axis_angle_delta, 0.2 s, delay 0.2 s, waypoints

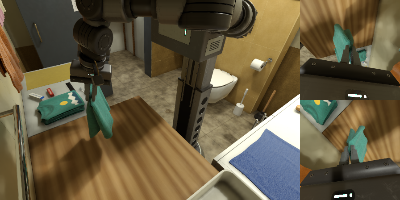R 549 -9 1176, 26 -2 -97, -87 43 -24, 7. L 613 124 1175, 17 -21 -96, 87 -43 24, 8. Base. Camera 731 597 1513, -48 -62 -62, -79 61 0

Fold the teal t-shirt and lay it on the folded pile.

right position: 0.0 -0.2 0.0; rotation: 0.95 0.03 0.32 0.1; gripper: 0.7
left position: 0.1 -0.3 0.1; rotation: 0.94 -0.21 0.27 0.2; gripper: 0.7
base: 0.0 0.0 -11.9
